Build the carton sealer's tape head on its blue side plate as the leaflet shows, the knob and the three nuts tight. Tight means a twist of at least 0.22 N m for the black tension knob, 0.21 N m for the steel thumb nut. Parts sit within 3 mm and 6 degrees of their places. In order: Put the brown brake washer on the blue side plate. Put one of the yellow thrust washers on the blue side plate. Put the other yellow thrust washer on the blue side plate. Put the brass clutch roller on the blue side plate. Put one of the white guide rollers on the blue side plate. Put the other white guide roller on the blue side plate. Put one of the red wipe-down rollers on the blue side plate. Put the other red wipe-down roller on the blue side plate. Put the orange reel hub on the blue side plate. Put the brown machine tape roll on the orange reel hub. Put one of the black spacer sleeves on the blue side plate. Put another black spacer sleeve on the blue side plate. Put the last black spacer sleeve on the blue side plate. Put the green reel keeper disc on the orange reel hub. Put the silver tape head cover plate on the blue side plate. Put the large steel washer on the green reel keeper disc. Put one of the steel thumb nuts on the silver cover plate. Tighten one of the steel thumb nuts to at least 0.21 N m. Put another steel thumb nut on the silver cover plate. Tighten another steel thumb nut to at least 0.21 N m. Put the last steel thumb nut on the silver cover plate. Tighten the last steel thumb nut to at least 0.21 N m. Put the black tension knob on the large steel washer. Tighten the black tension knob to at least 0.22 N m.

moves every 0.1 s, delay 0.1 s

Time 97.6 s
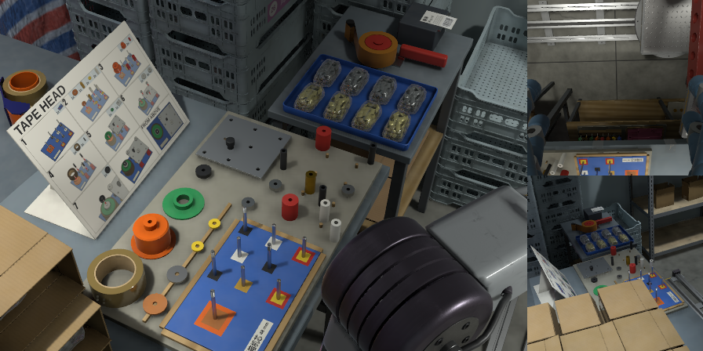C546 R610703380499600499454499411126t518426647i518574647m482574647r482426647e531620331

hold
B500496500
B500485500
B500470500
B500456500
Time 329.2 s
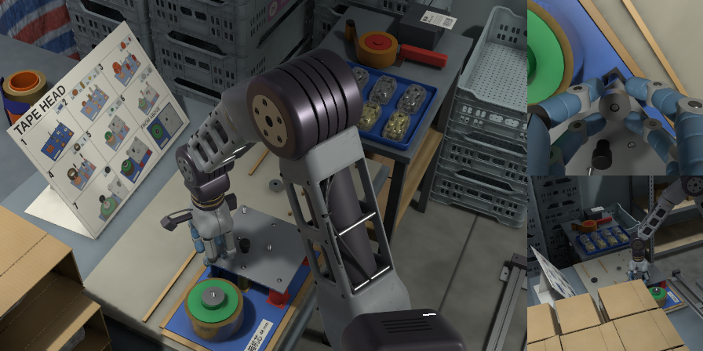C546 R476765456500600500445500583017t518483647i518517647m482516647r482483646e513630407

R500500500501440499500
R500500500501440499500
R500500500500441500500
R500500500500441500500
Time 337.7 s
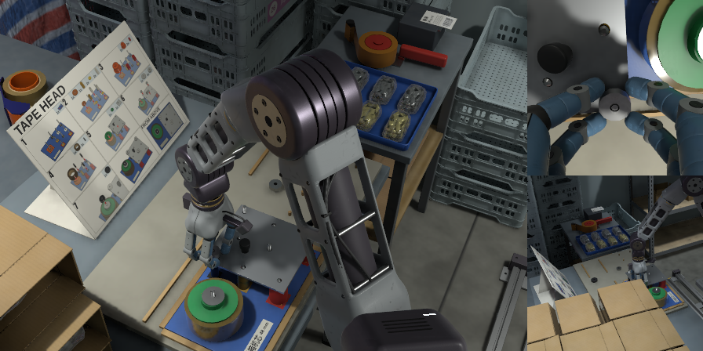C546 R476765456500600500459500409017t518484646i518517646m482517646r482483646e513630407

R500500500500444500500
R500500500500463499500
hold
hold
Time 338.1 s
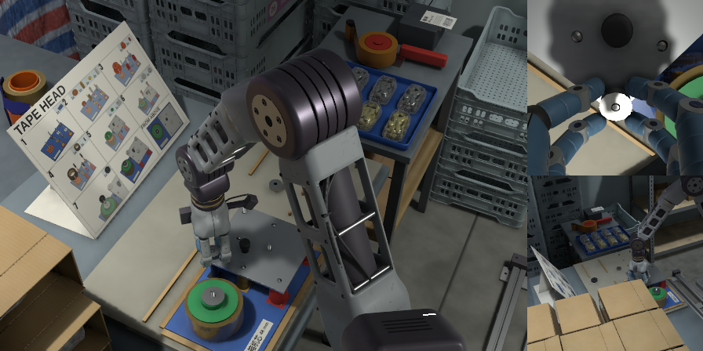C546 R476765456500600500530500405017t518484646i518517646m482517646r482483646e513630407

hold
R500500500500501500500t500503500i500497500m500497500r500503500
R500500500500502500500t500505500i500496500m500495500r500505500
R500500500500504500500
R500500500500507500500t500505500i500496500m500495500r500505500
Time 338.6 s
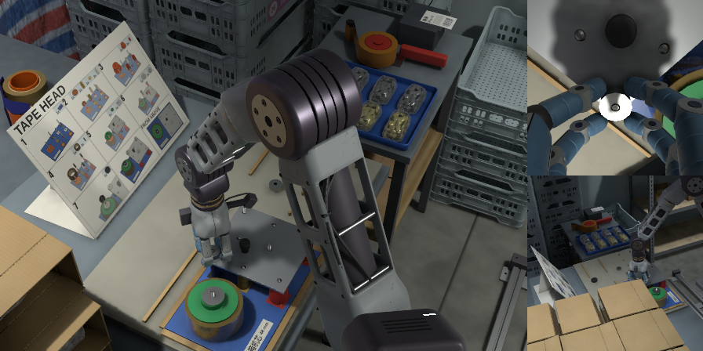C546 R476765456500600500531500405013t518486647i518515646m482515647r482485647e513630407

R500500500500513500500t500505500i500496500m500495500r500505500
R500500500500521501500t500505500i500496500m500495500r500505500
R500500500500535501500t500505500i500495500m500495500r500505500
R500500500500547500500t500501500i500495500m500499500r500505500
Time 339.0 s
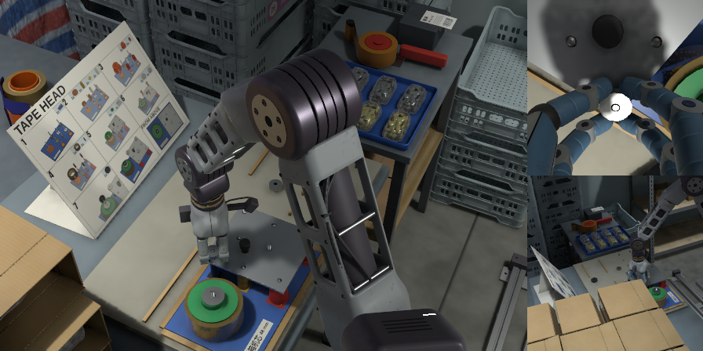C546 R476765456500600500513500401005t518491647i518512647m482510647r482491647e513630407

R499500500499553500500
R499501500499554501500i500494499
R500501500500554501500t500506498i500495498m500493498r500506497
R500501500500554500500t500511496i500490496m500488495r500511495
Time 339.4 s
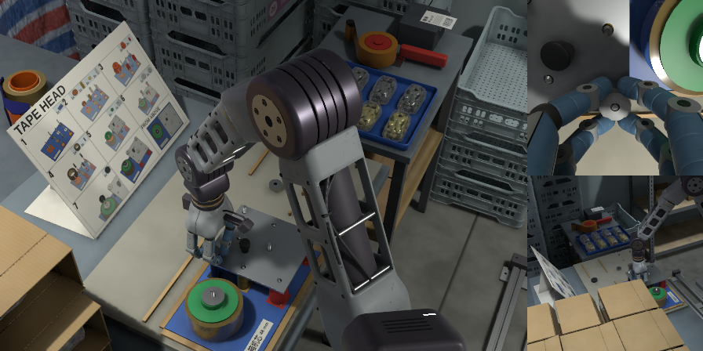C546 R476765456500600500445500416003t519490648i518510647m482510647r482492648e513630407

R499501500500554500500t500514493i500485492m500483492r500517491
R499500500499554501500t499512494
R500500500500555501500t499511495i500485493m500485493r500516492
R500499500500555501500
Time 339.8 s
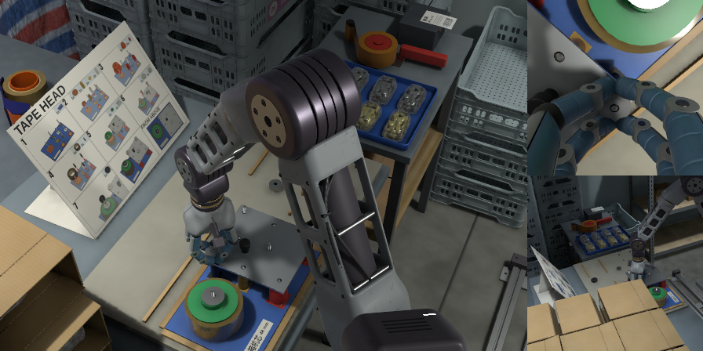C546 R476765456500600500402500478000t519494646i518507646m482505646r482495646e513630407

R500499500500554501500
R500499500499554501500
R499499500499554500500
R499499500500555500500
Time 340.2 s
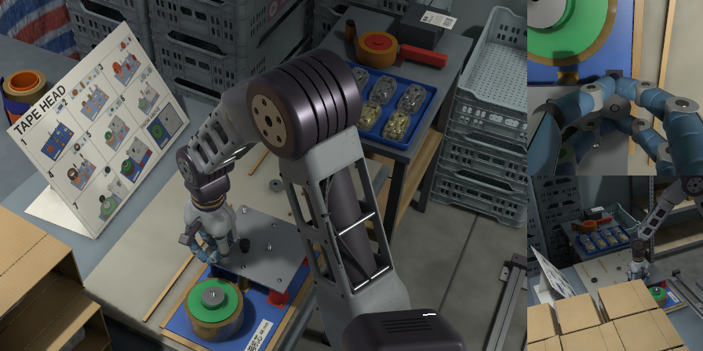C546 R476765456500600500415500553000t519494646i518507646m482505646r482496646e513630407

R499499500500555501500
R499499500500554501500
R499499500500554501500
R499500500500554500500
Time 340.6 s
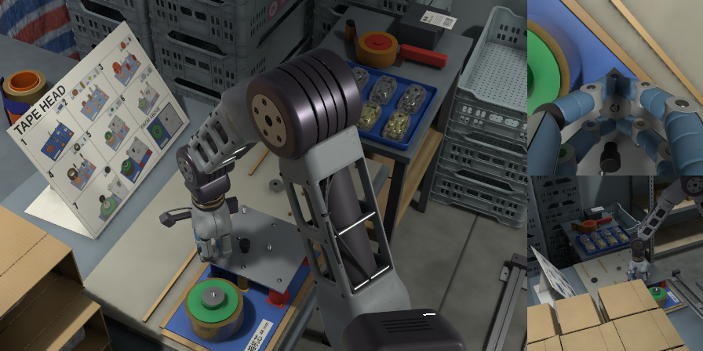C546 R476765456500600500467500594000t519494646i518507646m482505646r482496646e513630407

R499499500500554501500
R499499500500554501500
R499500500500555501500
R499500500500555500500
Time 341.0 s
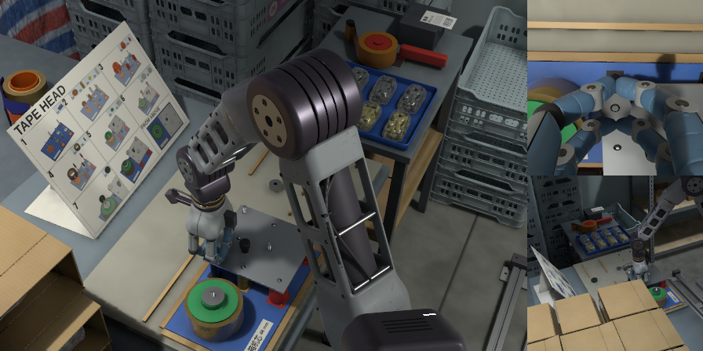C546 R476765456500600500551500586000t519495646i518507646m482505646r482496646e513630407

R499499500500554500500
R499499501500554501500
R499500501500554501500
R499500501500554501500
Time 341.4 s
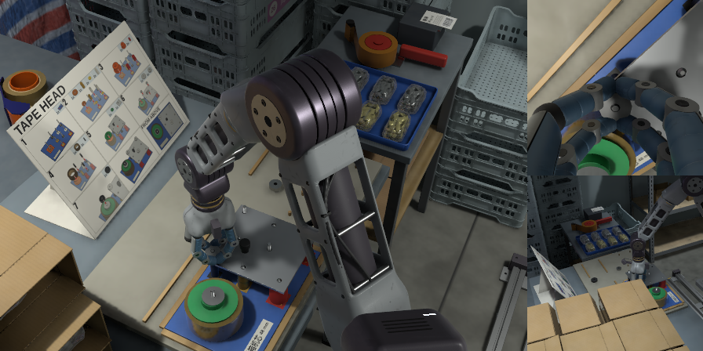C546 R476766456500600500597500526000t519495646i518507646m482505646r482496646e513630407

R499499500500554501500
R500499500500551501500
R500500501499533500500
R500500501499513500500t499509496i500488495m500488495r500511495
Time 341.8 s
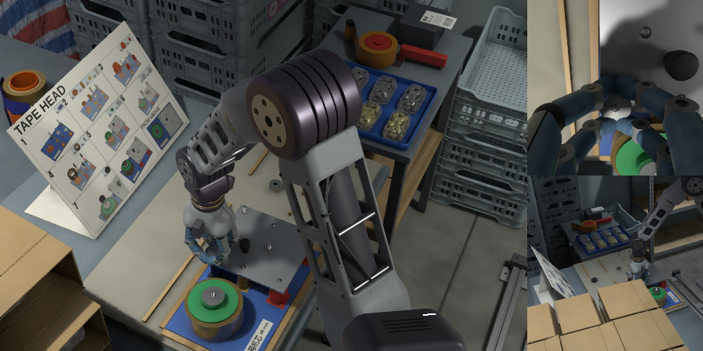C546 R476766456500600501588501453000t519495646i518507646m482505646r482496646e513630407

R500499500500502500500t499507497i500490496m500490496r500509496
Rt499508496i500488495m500489495r500511495
Ri500490495m500490495r500510495
Rt499508496
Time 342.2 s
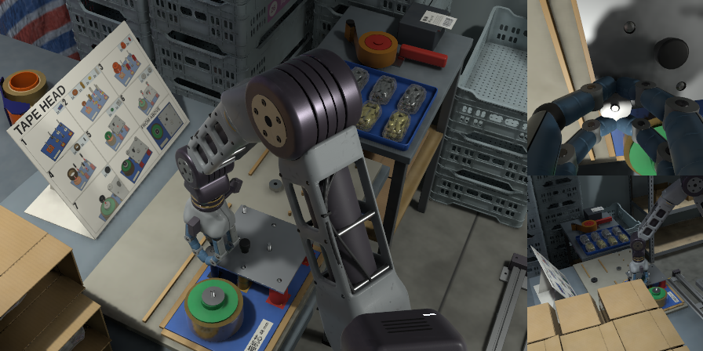C546 R476765456500600500582500443000t519495647i518508647m482505646r482496646e513630407

R500500500500499500500t499503498i500494497m500495497r500504497
R500500500500498500500t499495499i500502499m500504499r500495499
R500500500500494500500t499490500i500508500m500510500r500489500
R499499501500488500500t499489500i500509500m500511501r500488501
R500499500500470500500t499491501i500509501m500511502r500489502
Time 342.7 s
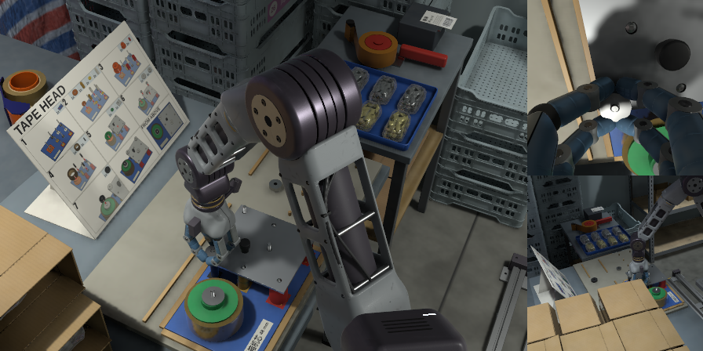C546 R476766456500600500584500446003t519490646i518510646m482508645r482492645e513630407

R500500500500452500500t500496501m500506501r500494501
R500500500501442499500t500500501i500501500m500501500r500499500
R500500500501440499500t500501500
R500499500500440500500
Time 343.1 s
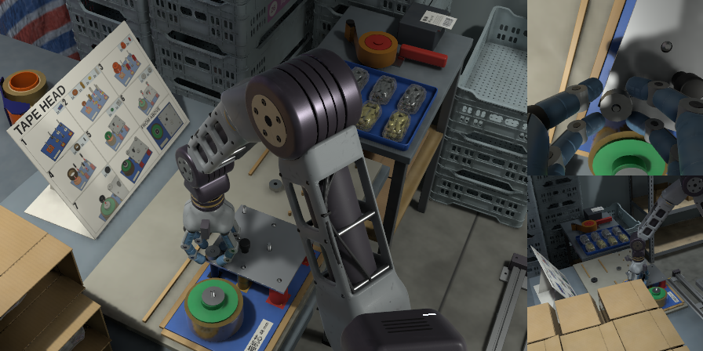C546 R476765456500600500600500502020t518482647i518518647m482518647r482482647e513630407

R500499500500441500500i500499500
R500500500500441499500
R500500500501440499500
R500500500500440500500
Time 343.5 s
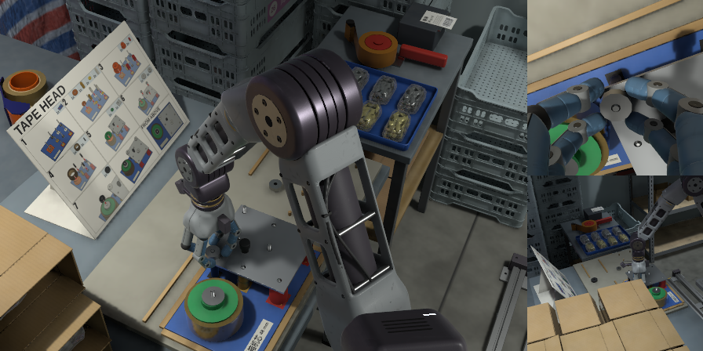C546 R476765456500600500565500576018t518483647i518517646m482517647r482483646e513630407

R500499500500440500500
R500500500500440499500
R500500500501440499500
R500500500500440500500
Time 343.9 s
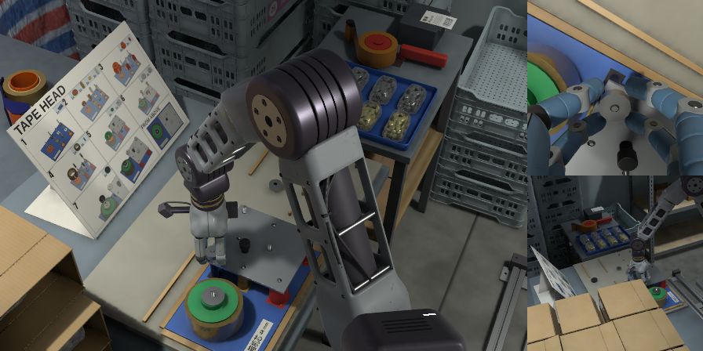C546 R476765456500600500484500599017t518483647i518517646m482517647r482483646e513630407

R500500500500440500500
R500500500500440500500
R500500500501440499500
R500500500501441499500
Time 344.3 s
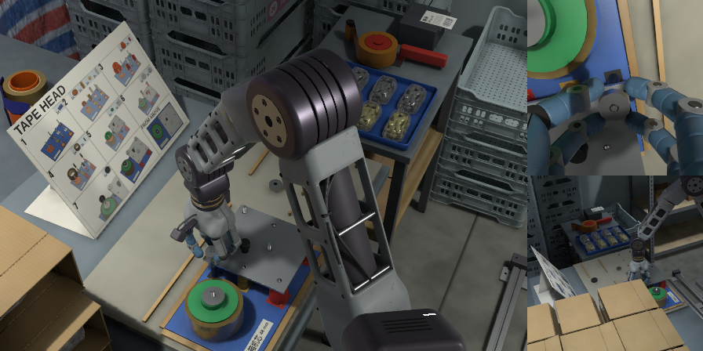C546 R476765456500600500415500553017t518483647i518517646m482517647r482483646e513630407

R500500500500441499500
R500500500500440499500
R500500500500440500500
R500500500500440500500
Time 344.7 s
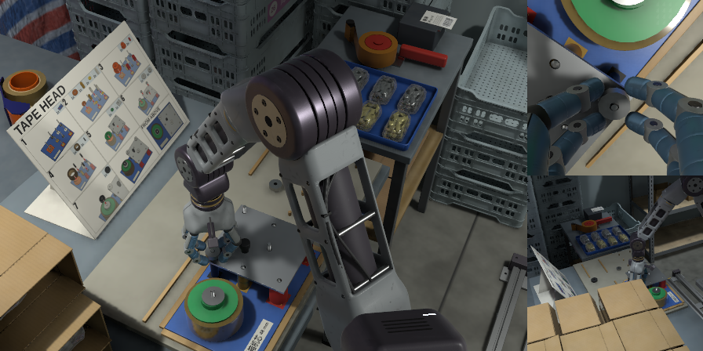C546 R476765456500600500404500471017t518483647i518517646m482517647r482483646e513630407

R500500500500440500500
R500500500501440499500
R500500500501440499500
R500500500501440499500
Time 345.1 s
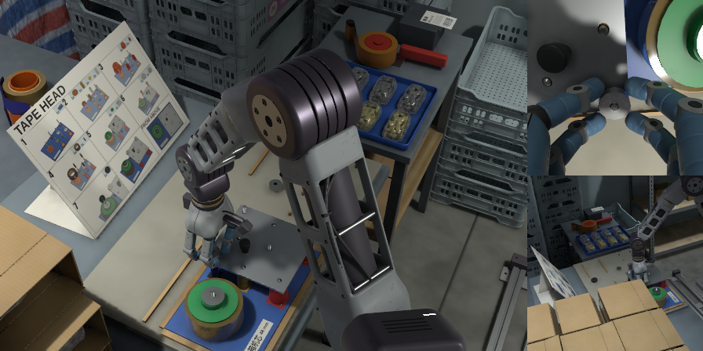C546 R476765456500600500459500409017t518483647i518517646m482517647r482483646e513630407

R500500500500444500500
R500500500500464500500
R500500500500486500500
hold
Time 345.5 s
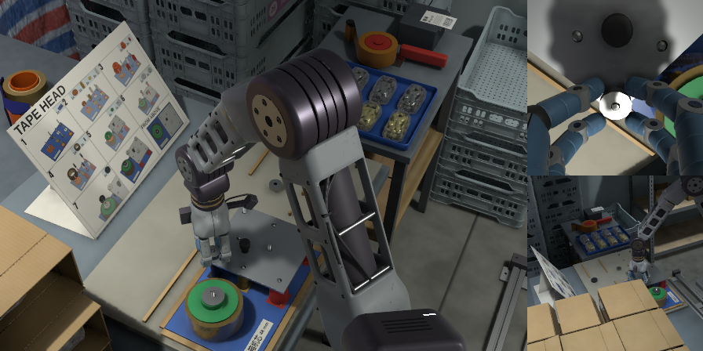C546 R476765456500600500530500405017t518483647i518517646m482517647r482483646e513630407

hold
R500500500500501500500t500502500i500499500m500498500r500501500
R500500500500503500500t500505500i500495500m500495500r500505500
R500500500500504500500t500505500
R500500500500506500500t500505500i500495500m500495500r500505500
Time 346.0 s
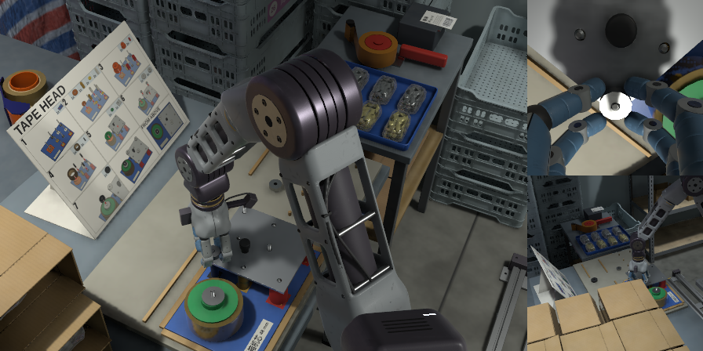C546 R476765456500600500531500405014t518485647i518516646m482515647r482484646e513630407

R500500500500513500500t500501500i500495500m500495500r500505500
R500500500500522500500i500495500m500495500r500505500
R500500500500535500500i500494500m500495500r500505500
R500500500500546501500i500494500m500494500r500505500
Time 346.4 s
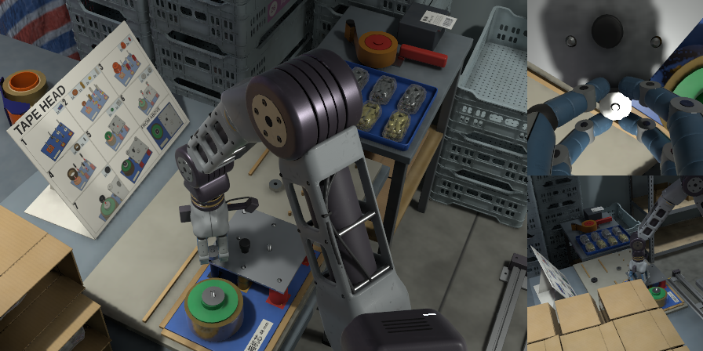C546 R476765456500600500517500402007t518488647i518511647m482511647r482489647e513630407

R500501500500553501500t500502499i500497499m500498499r500502499
R500501500499554501500t500506498i500493496m500493496r500507496
R500501500499554500500t500510496i500487493m500487493r500513493
R500500501500554500500t500510495i500485492m500485492r500516492
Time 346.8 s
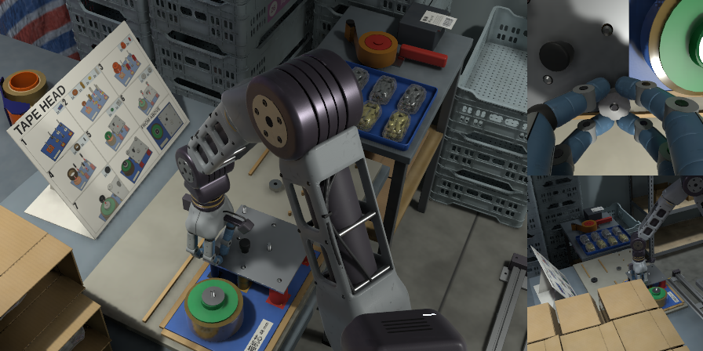C546 R476765456500600500445500416003t518489646i518508647m482508647r482491647e513630406

R500500500500554500500t500508496i500486493
R500500500500555501500m500486493r500513494
R500499500499555501500
R500499500499554501500
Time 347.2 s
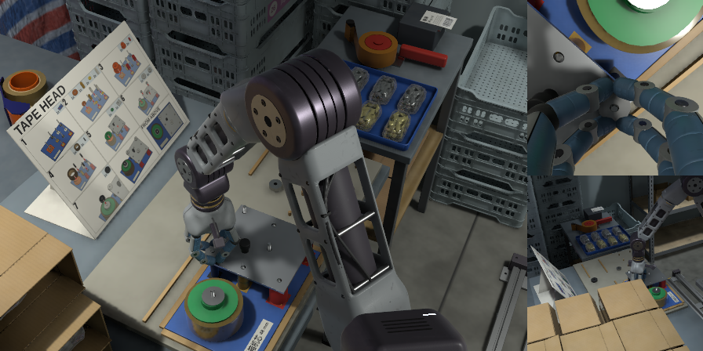C546 R476765456500600501402500478000t519492645i518506645m482506646r482494645e513630407

R500500500500554500500
R500499500500554500500
R500499500500554501500
R500500500500554501500
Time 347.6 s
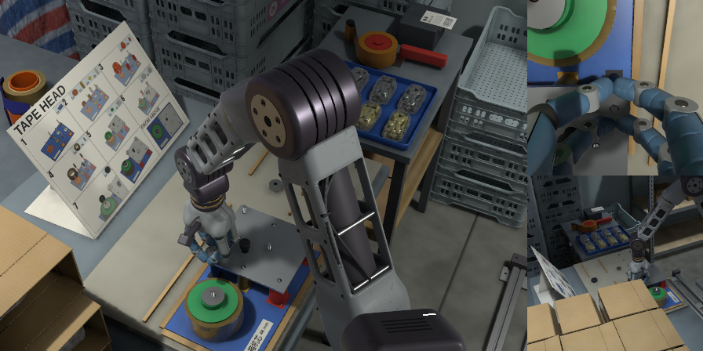C546 R476765456500600500415500553000t519492645i518506645m482506646r482494645e513630407

R500499500499555501500
R500499499499555501500
R500500499500554500500
R500500500500554500500
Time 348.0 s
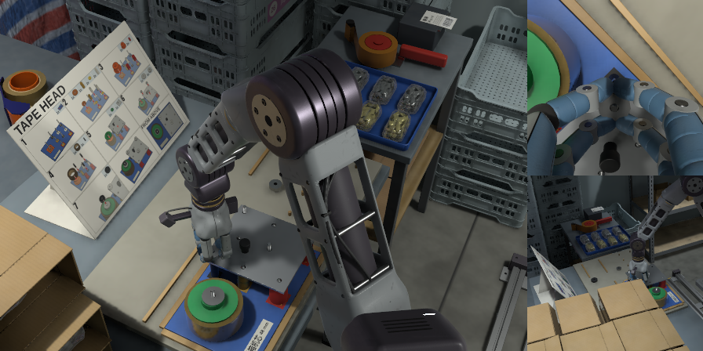C546 R476765456500600500477500597000t519492645i518506645m482506646r482494645e513630407

R499499500500554501500
R499499500500554501500
R499500500500554501500
R499500500499555501500t499507497i500488495m500487494
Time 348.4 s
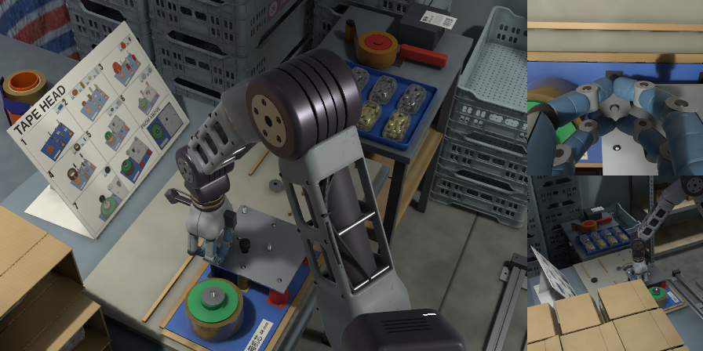C546 R476765456500600500551500586000t519492645i518505645m482507646r482494645e513630407

R499499500500555501500
R499500500500554500500
R499500500500554500500
R499500500500554501500
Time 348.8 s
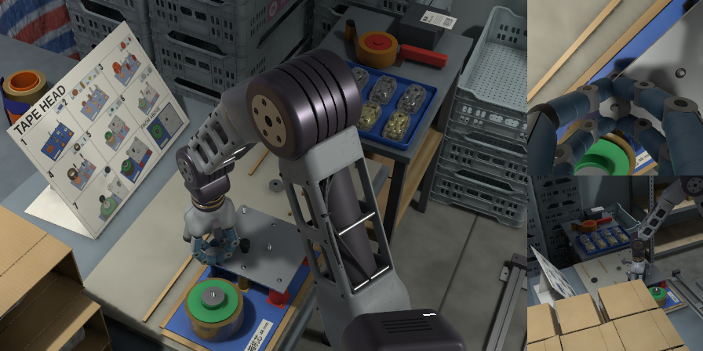C546 R476766456500600500597500526000t519492645i518506646m482507646r482494645e513630407

R499500500500554501500
R499500500500551501500
R499500500500533500500
R499500500500513500500
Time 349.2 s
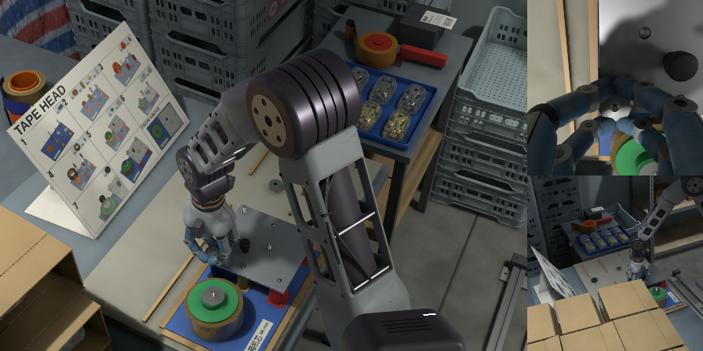C546 R476766456500600500588500453000t519492645i518506646m482507646r482494645e513630407

hold
hold
R499500500500499500500t500504498i500494497m500493497r500506497
R499500500500497500500t500499500i500499500m500499500r500501500
